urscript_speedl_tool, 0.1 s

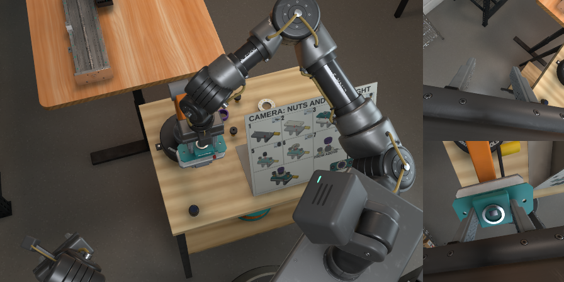R -24 1041 563, 1 100 0, 96 -1 29, 53. L -340 951 253, -47 77 44, 69 0 73, 60. Base. Camera 1308, 0 87 48, 100 0 0

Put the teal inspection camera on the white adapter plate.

speedl(in_tool([0.005, -0.004, 0.041, 0.00, 0.00, 0.00]), a=5) # right
rq_move(154) # right
speedl(in_tool([0.000, 0.000, 0.000, 0.00, 0.00, 0.00]), a=5) # left
rq_move(117) # left
set_base([0.000, 0.000, 0.00])
